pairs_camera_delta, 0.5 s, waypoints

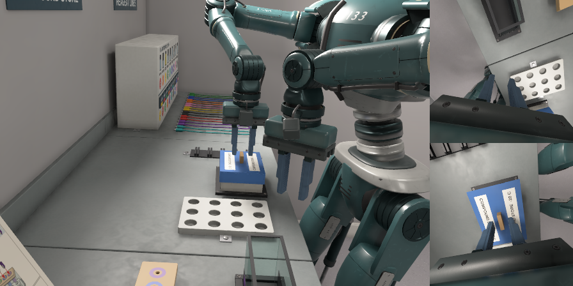R 71 18 993, -4 94 33, 100 5 0, 30. L 136 81 680, -5 94 32, -81 -22 53, 30. Base. Camera 426, 5 -95 -32

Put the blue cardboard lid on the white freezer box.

R: position x=+54 y=-57 z=-44 rotation rx=+0.0 ry=+0.0 rz=+0.0 grip=+39 | L: position x=+0 y=+0 z=+1 rotation rx=-0.2 ry=-0.4 rz=+0.1 | base forward=+0 left=+0 turn_left=+0.0
